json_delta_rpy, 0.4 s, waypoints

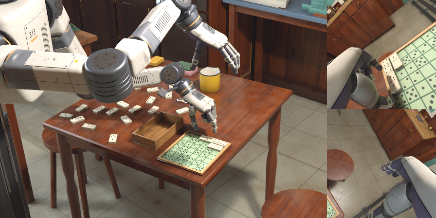R 625 16 374, 0 0 -100, 100 0 0, 96, tips 15 -12 123, 21 106 124, 4 106 125, -13 107 122, -28 104 102. L 586 204 52, 15 -6 -99, -88 45 -16, 38, tips 15 -10 124, 15 -83 126, 6 -43 74, -10 -41 66, -21 -39 58. Base. Camera 687 -1289 983, -14 86 -49, 99 13 -5

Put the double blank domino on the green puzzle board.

{"right": {"position": {"x": -0.3, "y": 0.5, "z": 0.1}}, "left": {"position": {"x": -85.4, "y": 120.8, "z": 12.8}, "rotation": {"roll": 3.9, "pitch": -0.1, "yaw": -3.2}, "thumb": {"thumb_x": 0.4, "thumb_y": -0.3, "thumb_z": 0.0}, "index": {"index_x": 0.0, "index_y": -0.2, "index_z": 0.0}, "middle": {"middle_x": 0.0, "middle_y": -0.1, "middle_z": -0.5}, "ring": {"ring_x": 0.0, "ring_y": 0.0, "ring_z": 0.4}, "little": {"little_x": 0.0, "little_y": 0.0, "little_z": 1.0}}, "base": {"forward": 0.1, "left": -0.1, "turn_left": 0.0}}
